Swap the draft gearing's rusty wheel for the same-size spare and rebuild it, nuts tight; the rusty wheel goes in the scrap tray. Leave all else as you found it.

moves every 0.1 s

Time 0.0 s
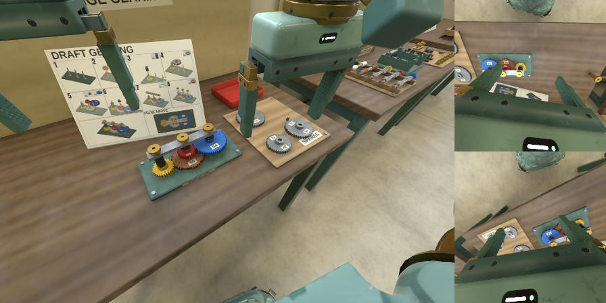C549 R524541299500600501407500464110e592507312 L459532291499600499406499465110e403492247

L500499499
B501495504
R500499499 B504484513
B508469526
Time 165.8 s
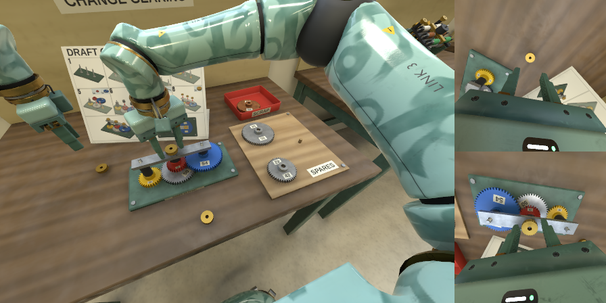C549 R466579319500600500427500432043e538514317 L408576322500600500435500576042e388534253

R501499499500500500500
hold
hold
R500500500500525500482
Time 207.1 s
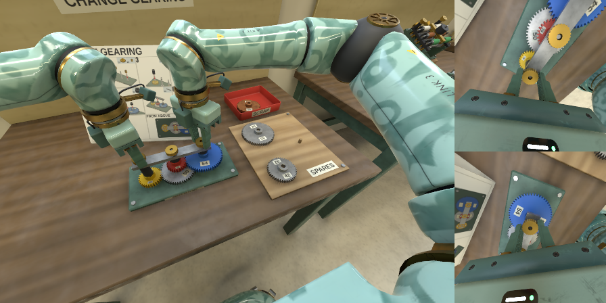C549 R485580327500600501573500432030e558524324 L449582312500600499555500417030e398522260

R500500498500563500500 L500498500501563500500
R500500498500555500513 L500498500500554500513
R500500498499513500500 L500498500500512500500
R500500498499467501500 L500498500501467500500
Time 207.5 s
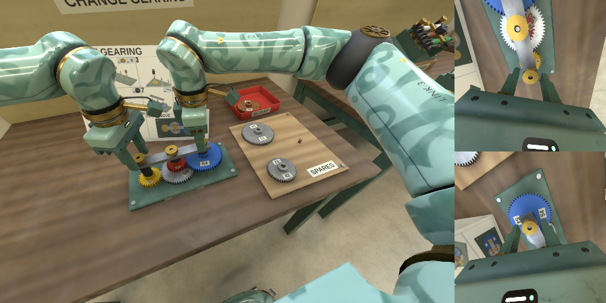C549 R485580326500600500518500402043e557527324 L449581312500600499496499400043e398519260

R500499499500443501500 L500500499500443500500
R500499500500438501500 L500500499500438500500
R500499500500437500500 L500499499500437500500
R500499499500438500500 L500500499500437500500e499511502
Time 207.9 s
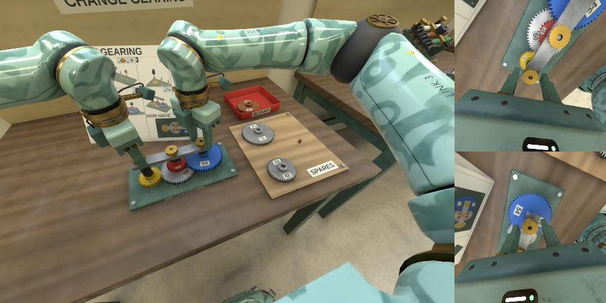C549 R485580327500600500587500450043e557523323 L449581312500600500573500432043e397522260

R500499499500438500500 L500500499500438500500
R500499499500437501500 L500500499500438500500
R500500499500438501500 L500499499500438500500
R501500500500438500500 L501499500500438500500
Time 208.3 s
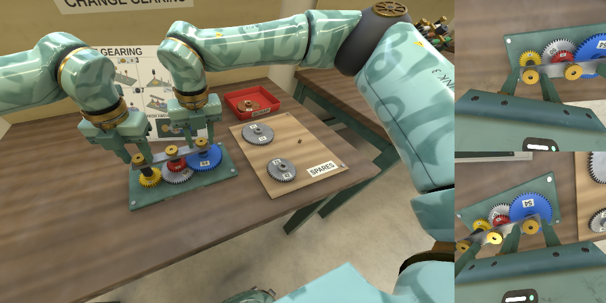C549 R485580326500600500593500537043e557520323 L449582312500600500599500515043e397527261

R500499500500438500500 L501500500500438500500
R500499499500438500500 L500500499500438500500
R500499499500438501500 L500499499500437500500
R501499499499438500500 L500500499500437500500
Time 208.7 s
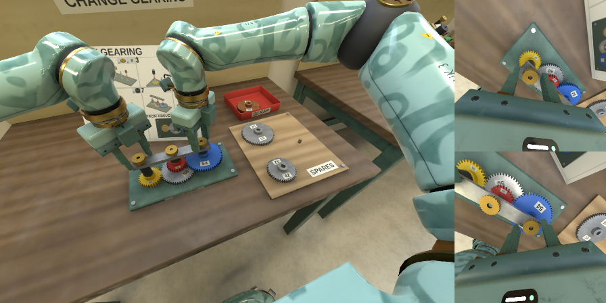C549 R485580326500600500529500596043e557517322 L449582312500600500550500587043e397532262

R501499500500438500500 L501500499500438500500e501517502
R500499500500437500500 L500500499500438500500
R500499499500438501500 L500500499500438500500
R500500499499442501500 L500500500500442500500
